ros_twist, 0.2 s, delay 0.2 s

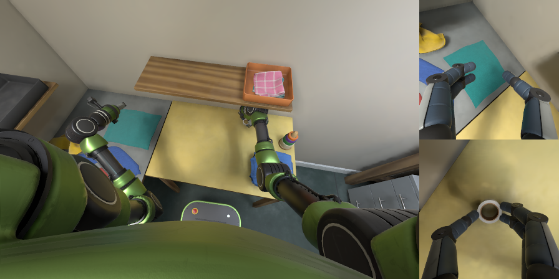R 684 -146 27, 13 -16 -98, -70 -71 2, 35, tips 0 -26 145, 12 27 147, -12 25 146. L 488 504 269, 59 40 -71, 70 -69 20, 47, tips 0 33 145, 12 -31 146, -12 -32 147. Base. Camera 97 9 869, 45 6 -89, 13 -99 0

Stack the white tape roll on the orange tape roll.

right_twist: {linear: {x: -0.079, y: -0.029, z: 0.025}, angular: {x: -0.12, y: -0.13, z: 0.16}}
right_gripper: {position: 0.020}
right_thumb: {thumb_x: 0.000, thumb_y: 0.000, thumb_z: 0.000}
right_index: {index_x: 0.000, index_y: 0.000, index_z: 0.000}
right_middle: {middle_x: 0.000, middle_y: 0.000, middle_z: 0.000}
left_twist: {linear: {x: 0.000, y: 0.000, z: 0.000}, angular: {x: 0.00, y: 0.00, z: 0.00}}
left_gripper: {position: 0.047}
left_thumb: {thumb_x: 0.000, thumb_y: 0.000, thumb_z: 0.000}
left_index: {index_x: 0.000, index_y: 0.000, index_z: 0.000}
left_middle: {middle_x: 0.000, middle_y: 0.000, middle_z: 0.000}
cmd_vel: {linear: {x: 0.000, y: 0.000}, angular: {z: 0.00}}
